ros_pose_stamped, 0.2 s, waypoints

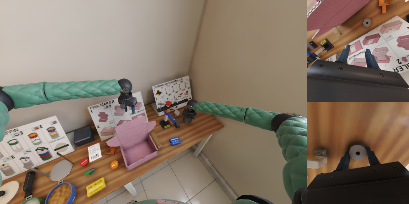R 755 -362 21, 0 0 -100, -59 -81 0, 48. L 676 121 280, 0 0 -100, 37 93 0, 46. Base. Camera 149 -8 863, 72 -5 -69, -7 -100 0
right_pose: {position: {x: 0.7551, y: -0.3621, z: 0.0206}, orientation: {x: -0.950, y: 0.311, z: 0.001, w: 0.002}}
right_gripper: {position: 0.0480}
left_pose: {position: {x: 0.6760, y: 0.1209, z: 0.2805}, orientation: {x: -0.187, y: -0.982, z: 0.000, w: 0.000}}
left_gripper: {position: 0.0458}
base: {forward: 0.0000, left: 0.0000, turn_left: 0.000}

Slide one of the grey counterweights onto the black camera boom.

right_pose: {position: {x: 0.7542, y: -0.3588, z: 0.1405}, orientation: {x: -0.950, y: 0.311, z: 0.003, w: -0.001}}
right_gripper: {position: 0.0383}
left_pose: {position: {x: 0.6753, y: 0.1206, z: 0.2814}, orientation: {x: -0.187, y: -0.982, z: 0.000, w: -0.004}}
